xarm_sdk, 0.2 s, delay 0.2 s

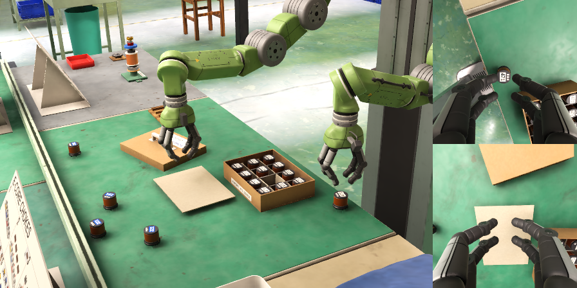R 634 -204 92, 0 1 -100, -99 12 0, 23, tips 18 -20 147, 18 20 146, -18 20 146, -18 -20 146. L 386 175 93, 1 -1 -100, 90 -43 1, 23, tips 19 20 147, 18 -20 146, -18 -20 147, -18 20 147. Base. Camera 1313 1032 779, -49 -76 -43, -83 56 -5
right.set_servo_cartesian([633.6, -203.9, 91.8, 179.8, 0.3, -96.8])
right.set_gripper_position(156)
right.move_thumb(18.2, -19.6, 146.6)
right.move_index(18.4, 19.5, 146.2)
right.move_middle(-18.4, 19.7, 146.5)
right.move_ring(-18.4, -19.6, 146.4)
left.set_servo_cartesian([385.7, 175.3, 92.8, 179.4, 0.1, 64.3])
left.set_gripper_position(158)
left.move_thumb(18.9, 19.6, 146.6)
left.move_index(18.4, -19.8, 146.3)
left.move_middle(-18.4, -20.0, 146.7)
left.move_ring(-18.4, 19.6, 146.7)
base.move(0.0, 0.0, 0.0)

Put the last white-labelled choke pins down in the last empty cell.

right.set_servo_cartesian([634.3, -204.3, 91.1, 179.8, 0.3, -96.8])
right.move_thumb(18.1, -19.3, 146.4)
right.move_index(18.4, 19.3, 146.3)
right.move_middle(-18.4, 19.4, 146.6)
right.move_ring(-18.4, -19.3, 146.5)
left.set_servo_cartesian([384.5, 177.8, 90.8, 179.9, 0.2, 65.1])
left.set_gripper_position(165)
left.move_thumb(18.4, 21.2, 146.7)
left.move_index(18.4, -21.4, 146.4)
left.move_middle(-18.4, -21.4, 146.7)
left.move_ring(-18.4, 21.2, 146.8)
